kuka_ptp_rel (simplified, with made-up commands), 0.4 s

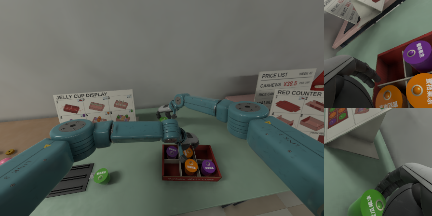R joints 84 13 -101 46 106 -37 -25, 645 -66 867, 0 0 -100, 64 77 0, 49, tips 15 14 124, 21 78 125, 4 77 125. L joints 79 1 -96 87 55 -50 30, 415 -159 884, 0 0 -100, -42 91 0, 74, tips 15 -2 124, 21 -91 125, 4 -91 125. Torso joints 318. Base. Camera 150 -8 1384, 77 -7 -64, -9 -100 0

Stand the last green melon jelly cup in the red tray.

R: PTP_REL {A1 8.33, A2 4.84, A3 -1.92, A4 10.01, A5 0.67, A6 -3.42, A7 5.20}
R: GRIP(30.6)
R: SET_middle({middle_x -0.1, middle_y -1.4, middle_z -0.2})
L: PTP_REL {A1 2.23, A2 12.39, A3 1.06, A4 14.32, A5 2.36, A6 -1.09, A7 -2.73}
L: GRIP(74.5)
